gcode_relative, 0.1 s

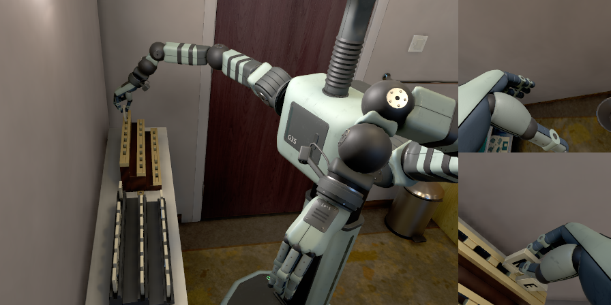R 406 -694 187, 0 3 -100, 91 -41 -1, 4, tips 12 31 104, 20 46 106, 5 48 105, -9 36 47. L 461 341 434, 0 0 -100, -96 -29 0, 81, tips 13 10 103, 18 -89 104, 3 -89 105, -11 -90 102. Base. Camera 767 573 862, -48 -68 -55, -85 52 10

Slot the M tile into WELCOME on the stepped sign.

T1 G91 G1 X0.0 Y0.0 Z0.0 A0.0 B0.0 C0.0 S0.0
